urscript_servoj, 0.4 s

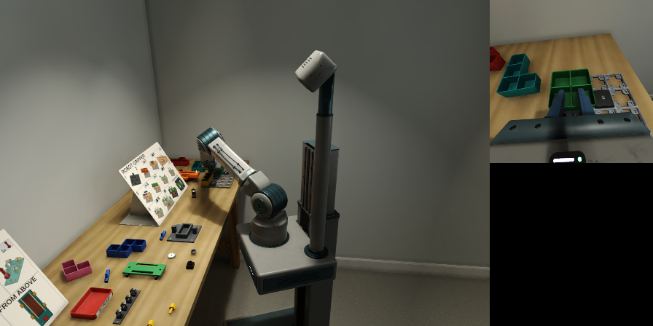R joints 55 58 -33 80 126 -12 99, 157 -751 36, -30 -75 -60, -92 38 -1, 26. Torso joints 479. Base. Camera 416 1083 771, -22 -91 -35, -97 24 -2
servoj([0.9519, 1.0038, -0.5775, 1.4020, 2.1971, -0.2052, 1.7316])
rq_move(195)
set_torso([0.479])
set_base([0.000, 0.000, 0.0000])

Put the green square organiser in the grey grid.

servoj([0.9764, 0.9566, -0.5355, 1.4059, 2.1964, -0.2367, 1.6867])
set_base([0.000, 0.000, -0.0001])
